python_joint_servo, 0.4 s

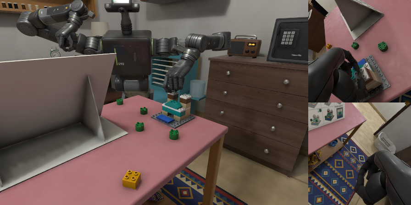R joints 151 60 -83 141 103 -113 107, 357 -239 234, 0 0 -100, 87 -50 0, 0, tips 17 42 104, 19 52 106, 7 44 66, -10 41 59, -21 40 54. L joints 129 69 -107 110 103 -53 -9, 533 257 93, 0 0 -100, -68 73 0, 12, tips 18 -28 106, 18 -65 107, 6 -46 62, -10 -43 56, -22 -42 51. Torso joints 102. Base. Camera 1223 198 317, -93 -3 -36, -3 100 0
right.servo_j([2.629, 1.043, -1.454, 2.463, 1.794, -1.970, 1.860])
right.gripper.move(0.000)
right.move_thumb(0.017, 0.042, 0.104)
right.move_index(0.019, 0.052, 0.106)
right.move_middle(0.007, 0.044, 0.066)
right.move_ring(-0.010, 0.041, 0.059)
right.move_little(-0.021, 0.040, 0.054)
left.servo_j([2.247, 1.201, -1.874, 1.913, 1.805, -0.924, -0.156])
left.gripper.move(0.012)
left.move_thumb(0.018, -0.028, 0.106)
left.move_index(0.018, -0.065, 0.107)
left.move_middle(0.006, -0.046, 0.062)
left.move_ring(-0.010, -0.043, 0.056)
left.move_little(-0.022, -0.042, 0.051)
torso.move(0.102)
base.move(0.000, 0.000, 0.000)

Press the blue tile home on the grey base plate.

right.servo_j([2.628, 1.044, -1.455, 2.464, 1.792, -1.969, 1.860])
right.move_thumb(0.018, 0.041, 0.104)
right.move_index(0.020, 0.052, 0.106)
right.move_middle(0.006, 0.045, 0.061)
right.move_ring(-0.010, 0.043, 0.055)
right.move_little(-0.022, 0.042, 0.050)
left.servo_j([2.258, 1.197, -1.862, 1.905, 1.817, -0.944, -0.158])
left.gripper.move(0.014)
left.move_thumb(0.017, -0.027, 0.106)
left.move_index(0.017, -0.066, 0.107)
left.move_middle(0.006, -0.044, 0.072)
left.move_ring(-0.010, -0.040, 0.062)
left.move_little(-0.021, -0.040, 0.057)
